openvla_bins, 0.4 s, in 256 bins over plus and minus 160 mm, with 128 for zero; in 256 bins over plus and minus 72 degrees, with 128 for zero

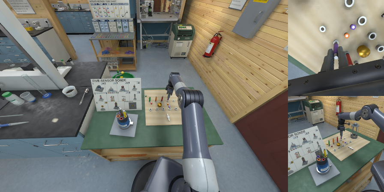R 237 1 911, 0 67 75, -40 68 -61, 13. Base. Head 33 49. Camera 774, 0 -66 -75

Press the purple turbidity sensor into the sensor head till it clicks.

123 84 74 128 129 130 0 128 128 128 128 128
